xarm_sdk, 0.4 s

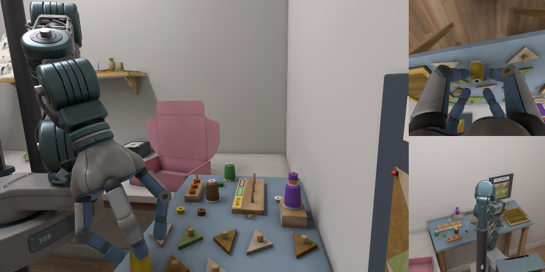R 465 -65 66, 38 -1 -93, 67 70 27, 47, tips 0 -33 158, 33 0 158, 0 33 158, -33 0 158. Base. Camera 715 -367 301, -38 90 -20, 92 38 -5
arm.set_servo_cartesian([465.3, -64.5, 65.9, 164.0, 15.4, 132.0])
arm.set_gripper_position(247)
arm.move_thumb(0.0, -32.6, 157.7)
arm.move_index(33.1, 0.0, 157.9)
arm.move_middle(0.0, 33.0, 157.8)
arm.move_ring(-33.0, 0.0, 157.8)
base.move(0.0, 0.0, 0.0)

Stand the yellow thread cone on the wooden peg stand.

arm.set_servo_cartesian([465.9, -64.6, 41.1, 164.1, 15.6, 132.0])
arm.set_gripper_position(155)
arm.move_thumb(0.0, -22.4, 157.7)
arm.move_index(23.5, 0.0, 158.0)
arm.move_middle(0.0, 23.3, 157.8)
arm.move_ring(-23.3, 0.0, 157.8)
base.move(0.1, 0.0, 0.0)
